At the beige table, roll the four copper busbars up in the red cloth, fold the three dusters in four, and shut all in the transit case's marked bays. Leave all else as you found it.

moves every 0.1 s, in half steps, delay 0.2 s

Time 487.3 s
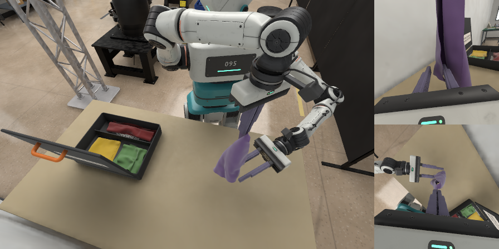C552 R535598319500600500410500456003e479547366 L535644304412521457455500590037e649631385

hold
hold
hold
hold
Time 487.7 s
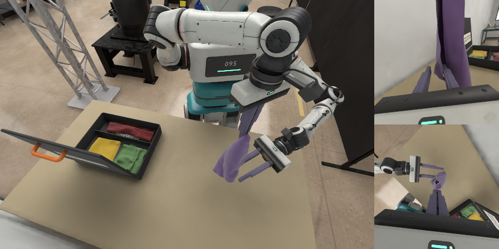C552 R535598319500600500410500456003e479547366 L535644304412521457455500590037e649631385

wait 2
L502500501500500500492
L503500502500500500484
L507500504
L508502505500500500489
L507502504
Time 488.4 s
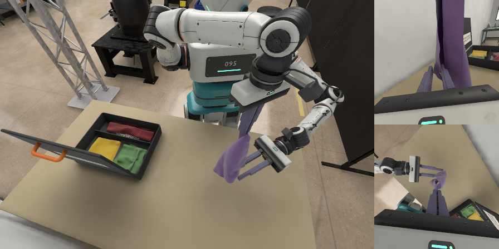C552 R535598319500600500410500456003e479547366 L536644304412521456455500590021e649631385

L505502503
hold
hold
L500500500500500500493
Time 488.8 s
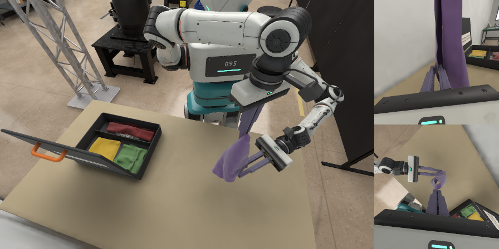C552 R535598319500600500410500456003e479547366 L537644305412521456455500590013e650631387

L502500501500500500493
L503500499500500500495
hold
L500500500
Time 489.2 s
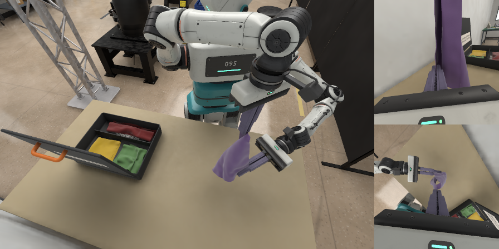C552 R535598319500600500410500456003e479547366 L537644305412521456455500590002e650631387

hold
hold
hold
hold
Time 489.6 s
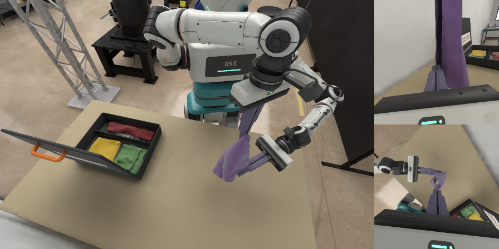C552 R535598319500600500410500456003e479547366 L537644305412521456455500590002e650631387

hold
hold
hold
L504500501501502498500
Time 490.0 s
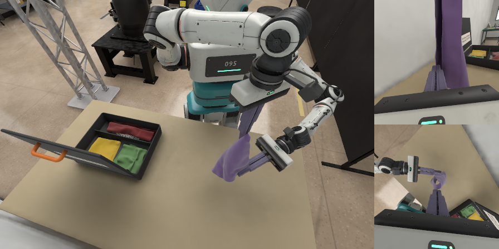C552 R535598319500600500410500456003e479547366 L537644305412521456455500590002e650631387

R499502497500496500500 L511500502502502497500
R499502494500492500500 L519500503503502492500
R495504492500488500500 L527500503506504487500
R494506491500484500500 L536500504508506484500
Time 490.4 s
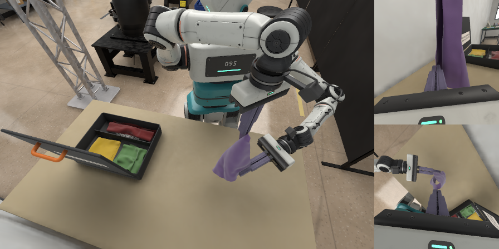C552 R535598319500600500411500454003e479547366 L539644305413523458456500590002e651631387

R495508490500480500500 L542498506509508482500
R496508488500478500500 L543496504510508480500e514460500
R494506487500478500500 L541496503510508480500
R493508486500480500500 L538496501509508479500
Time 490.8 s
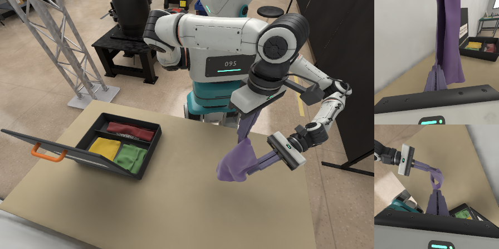C552 R534600317500600500418500442003e478549364 L547644306414536463460499592002e654624388

R493510486500480500500 L536494500509508479500
R494508487500478500500 L533492498509508479500
R495508485500478500500 L531490496507508478500
R495510485500478500500 L529488495507506478500
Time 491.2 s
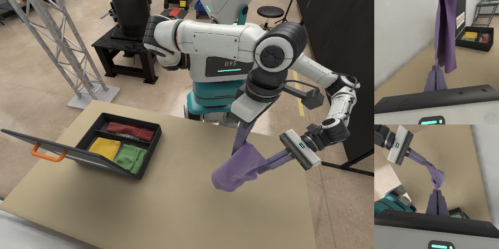C552 R532601313500600500429500430003e478551362 L556642306419552471466499594002e655617386

R494510484500478500500 L528486497507506478500
R495510482500478500500 L528484497507508478500
R495510482500478500500 L527482496507508478500
R495510482497478501500 L527482496505506477500
